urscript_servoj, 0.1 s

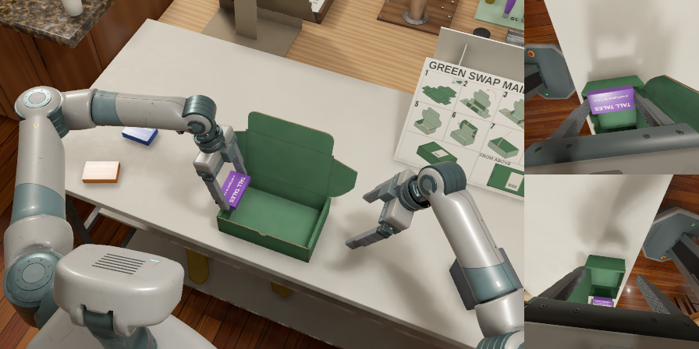R joints 75 42 -64 99 102 -85 -43, 606 -141 182, -8 49 -87, -99 -15 0, 121. L joints 87 49 -90 112 92 -74 -18, 570 189 108, 4 -25 -97, 99 16 0, 99. Torso joints 671. Base. Camera -70 -306 1299, 49 31 -82, 52 -85 -1
servoj([1.3169, 0.7391, -1.1231, 1.7261, 1.7842, -1.4915, -0.7542]) # right
rq_move(15) # right
servoj([1.5159, 0.8537, -1.5704, 1.9614, 1.6003, -1.2972, -0.3124]) # left
rq_move(57) # left
set_torso([0.671])
set_base([0.000, 0.000, 0.0000])

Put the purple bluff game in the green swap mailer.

servoj([1.5097, 0.6827, -1.5600, 1.9054, 1.5638, -1.2967, -0.1913]) # left
rq_move(67) # left
set_base([0.000, 0.000, -0.0001])
